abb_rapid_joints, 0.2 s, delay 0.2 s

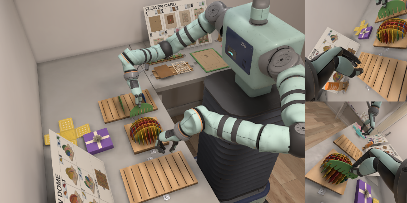R joints 48 27 -25 88 104 -96 -12, 506 -59 152, 1 11 -99, 12 99 11, 0, tips 13 32 105, 15 42 105, 5 37 55. L joints 63 77 -66 117 79 -56 50, 486 227 170, 0 0 -100, -88 48 0, 13, tips 13 -26 104, 18 -52 105, 3 -52 105. Torso joints 282. Base. Camera 721 828 972, -22 -72 -66, -94 33 -4
T_ROB_R: MoveAbsJ [48.3,27.0,-25.2,87.7,103.5,-96.4,-11.5], vmax, fine, tool0;
T_ROB_R: g_MoveTo 0.0;
T_ROB_R: Set_thumb [13.2,32.2,104.5];
T_ROB_R: Set_index [14.6,42.4,105.4];
T_ROB_R: Set_middle [5.2,36.6,55.2];
T_ROB_L: MoveAbsJ [63.1,76.8,-65.5,116.6,78.8,-55.7,49.9], vmax, fine, tool0;
T_ROB_L: g_MoveTo 13.4;
T_ROB_L: Set_thumb [12.7,-26.1,104.2];
T_ROB_L: Set_index [18.3,-51.9,105.2];
T_ROB_L: Set_middle [3.3,-52.3,104.8];
Set_torso [282.2];
Set_base [0.0,0.0,0.0];

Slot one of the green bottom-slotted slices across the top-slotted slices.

T_ROB_R: MoveAbsJ [46.9,25.5,-25.6,86.8,100.0,-94.1,-12.5], vmax, fine, tool0;
T_ROB_R: Set_thumb [14.7,39.1,102.5];
T_ROB_R: Set_index [15.2,37.6,104.0];
T_ROB_R: Set_middle [5.2,36.6,56.0];
T_ROB_L: g_MoveTo 13.5;
T_ROB_L: Set_thumb [12.7,-26.1,104.7];
T_ROB_L: Set_index [18.3,-51.6,104.6];
T_ROB_L: Set_middle [3.3,-51.6,104.8];
Set_base [0.2,-0.1,0.0];
